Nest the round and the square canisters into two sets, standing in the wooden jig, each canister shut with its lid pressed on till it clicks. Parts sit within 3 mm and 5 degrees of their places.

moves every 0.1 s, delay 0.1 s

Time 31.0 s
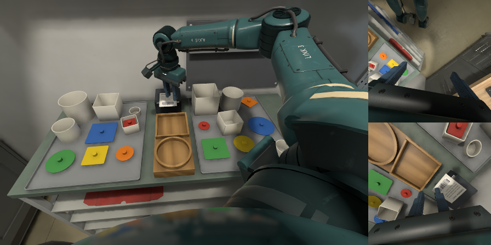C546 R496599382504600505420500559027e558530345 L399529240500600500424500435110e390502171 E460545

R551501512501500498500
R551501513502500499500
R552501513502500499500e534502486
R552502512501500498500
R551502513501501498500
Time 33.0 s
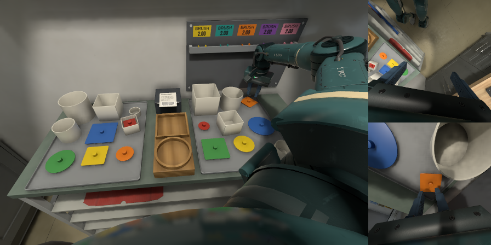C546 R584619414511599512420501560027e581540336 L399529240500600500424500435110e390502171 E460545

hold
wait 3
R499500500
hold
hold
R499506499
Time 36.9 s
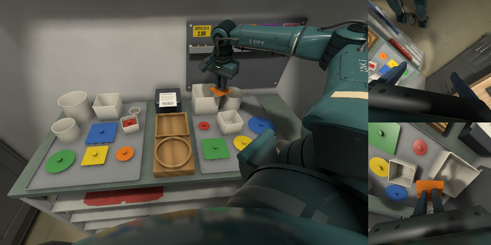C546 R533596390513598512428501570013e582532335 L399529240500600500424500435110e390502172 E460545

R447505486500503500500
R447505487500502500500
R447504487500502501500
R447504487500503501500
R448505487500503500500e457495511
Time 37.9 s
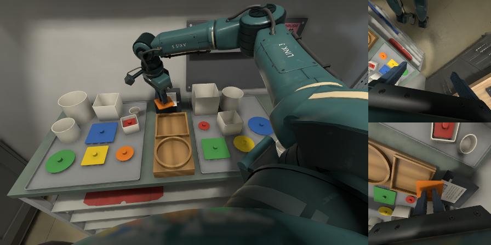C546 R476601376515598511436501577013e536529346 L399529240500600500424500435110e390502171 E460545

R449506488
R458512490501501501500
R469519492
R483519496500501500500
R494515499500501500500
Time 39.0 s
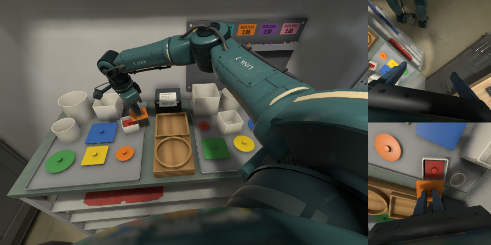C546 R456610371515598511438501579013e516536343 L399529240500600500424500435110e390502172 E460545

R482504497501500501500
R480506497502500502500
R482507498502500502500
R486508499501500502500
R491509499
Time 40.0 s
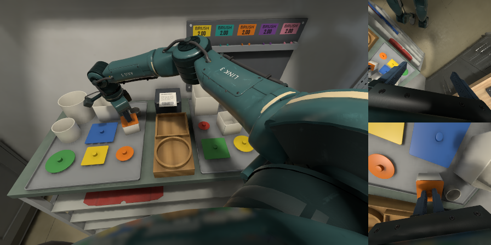C546 R445618370512598514438496579014e506542339 L399529240500600500424500435110e390502172 E460545

R500512500
R500512500
R501513500
R501512500
R501508500
R501503500
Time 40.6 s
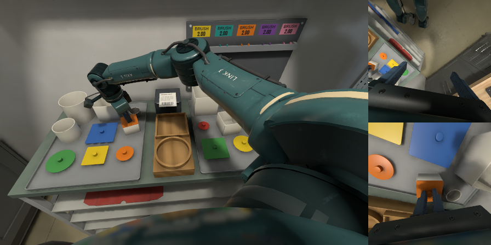C546 R445618371512598514438496579014e506542339 L399529241500600500424500435110e390502172 E460545

R501496500
R500489500
R500482500
R500482499
R500489500
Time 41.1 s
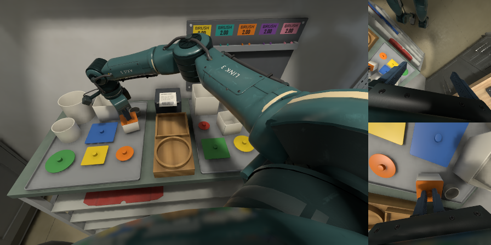C546 R445613370511598514438496578014e507539340 L399529240500600500424500435110e390502172 E460545

R500496500
hold
hold
R500494500
R502486500
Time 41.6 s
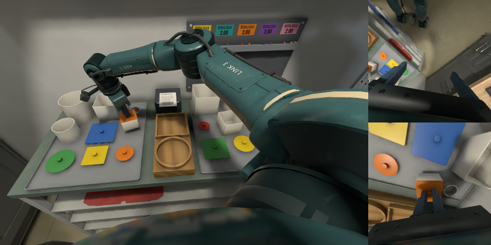C546 R445611370511598514438496579014e508538340 L399529240500600500424500435110e390502171 E460545

R507475501500501500500
R515469501500502500500
R528472501
R539480502499502499500e539481510
R547489503499503499500
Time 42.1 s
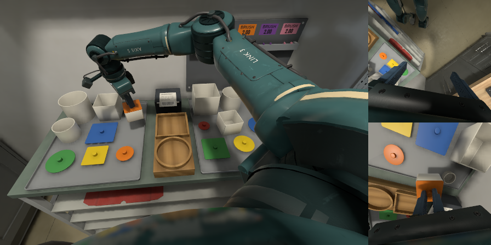C546 R456597371512598513440496580014e521529344 L399529240500600500424500435110e390502172 E460545

R551497503499503499500
R553501502499503499500
R553500502499503499500
R552500502499503499500
R551500503499503499500
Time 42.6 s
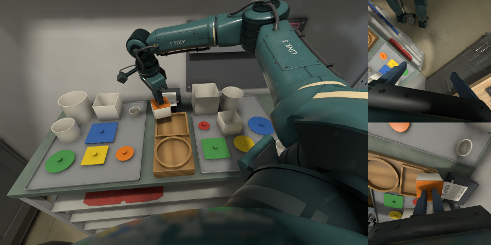C546 R484596372513598511444498583014e548527346 L399529240500600500424500435110e390502172 E460545

R552501503499503499500
R552500503499503499500
R552500502500503499500
R551500502500503499500
R551500503499503499500
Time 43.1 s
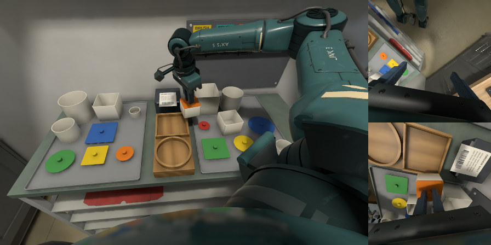C546 R512596373515598510449499586014e573530340 L399529240500600500424500435110e390502172 E460545

R551500503499503499500
R551500503499503499500
R551500502
R547500502500502499500
R542500502
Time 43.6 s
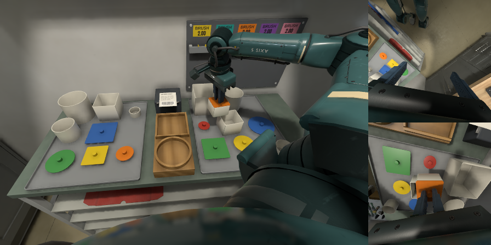C546 R540597374516598508453501588014e592537328 L399529240500600500424500435110e390502172 E460545

R530500502
R518500501500501500500
R508499500
hold
R500500500
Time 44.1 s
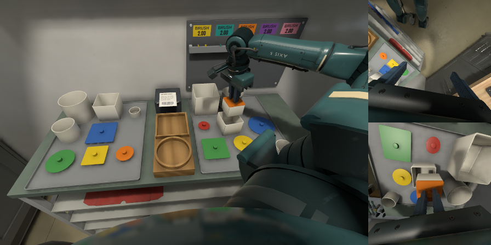C546 R549597374516598508454501589014e598540323 L399529240500600500424500435110e390502172 E460545

hold
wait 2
R500501496501499501500
R499503492503499502500
R499505490504499503500
R499507490503499503500
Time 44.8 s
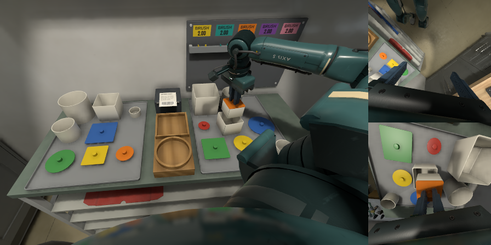C546 R549598372514598512453496588014e600541320 L399529240500600500424500435110e390502172 E460545

R499511494502499502500
R500514498
R500521500
R500528500
R500531499
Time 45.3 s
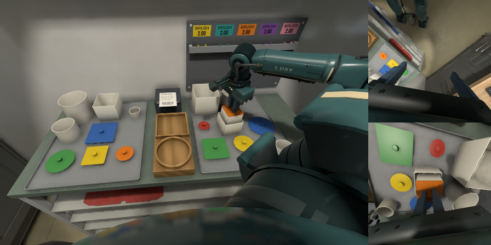C546 R549608370512598513452494588014e601542319 L399529240500600500424500435110e390502172 E460545

R500529500
R500521500
R500512500
R500504500
hold
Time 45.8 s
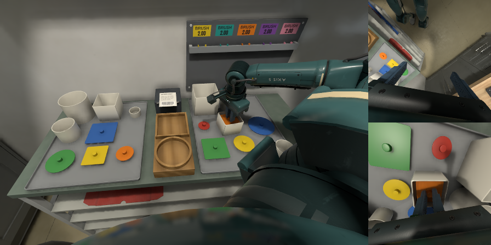C546 R549617370512598513452494588014e600541321 L399529241500600500424500435110e390502172 E460545

hold
R501501500
R501500500500500500513
R500499500
R500499500
hold
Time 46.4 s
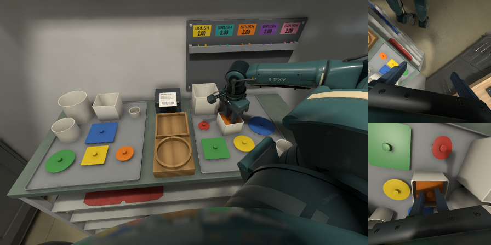C546 R549617370513598513452494588027e600541320 L399529240500600500424500435110e390502171 E460545

hold
R500500500
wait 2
R500494500
R499487500
R494481499
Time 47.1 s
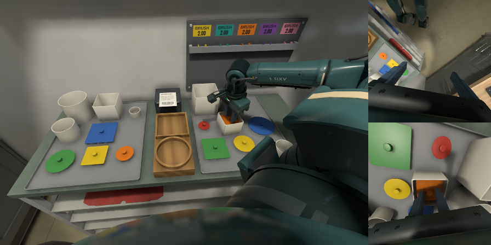C546 R549614370512598513452494588027e600541320 L399529240500600500424500435110e390502172 E460545

R486480496500499501500
R472487493500497501500
R461496490499495500500
R454501487498493500500
R450502485498492501500e469489526
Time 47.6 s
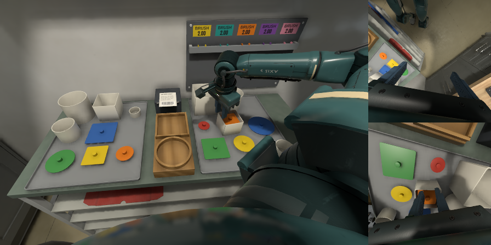C546 R532609366511599513446495584027e593539327 L399529240500600500424500435110e390502172 E460545

R449501485499491501500e465487526
R449501486499491501500e463488525
R449502486498490501500e460490523
R449502486497490502500
R450501486497489502500
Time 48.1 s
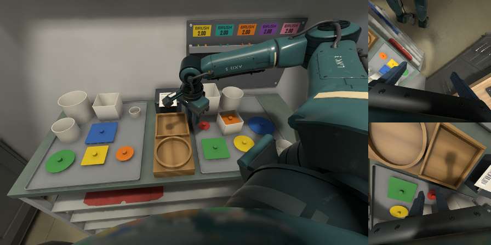C546 R504609358507599511432496573027e572533341 L399529240500600500424500435110e390502172 E460545

R450501486498489501500
R450501486498488501500
R449502486498488501500
R449502486498488501500e452497506
R449501486497488501500
